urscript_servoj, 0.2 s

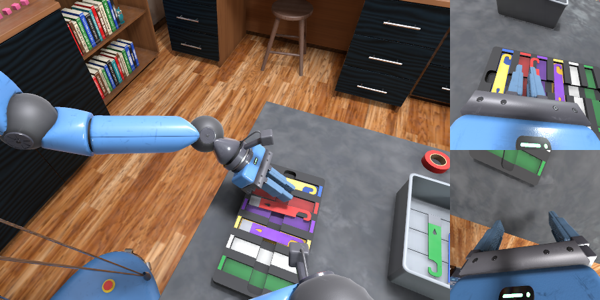R joints 14 10 106 0 -115 92, 468 -315 124, 0 0 -100, 96 -28 0, 94. L joints -19 18 63 42 -36 128, 635 -71 52, 56 -61 -56, -74 -68 0, 14. Torso joints 732. Camera 381 -310 616, 26 57 -78, 89 -45 -3
servoj([0.2529, 0.1679, 1.8460, 0.0023, -2.0114, 1.6074]) # right
rq_move(0) # right
servoj([-0.3354, 0.3152, 1.0999, 0.7291, -0.6316, 2.2268]) # left
rq_move(216) # left
set_torso([0.732])

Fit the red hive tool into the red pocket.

servoj([0.2534, 0.1672, 1.8475, 0.0025, -2.0117, 1.6069]) # right
servoj([-0.3690, 0.2794, 1.1774, 0.6377, -0.6264, 2.3496]) # left
rq_move(156) # left
